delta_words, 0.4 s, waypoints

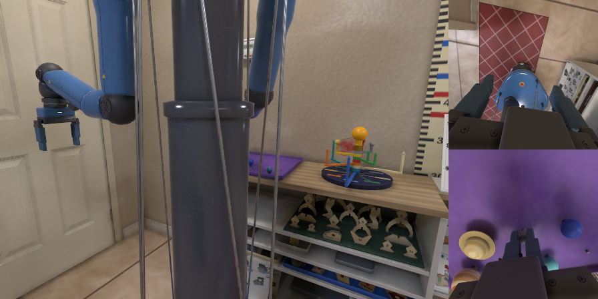R 61 301 1195, 0 100 0, 85 0 -53, 12. L -553 154 817, -3 100 2, 52 0 85, 94. Base. Camera 339, 0 21 98, 100 1 0

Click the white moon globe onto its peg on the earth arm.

R right 92 up 118 near 52 tipaway 8 cw 9 tipleft 1 close 12 L right 0 B500500500
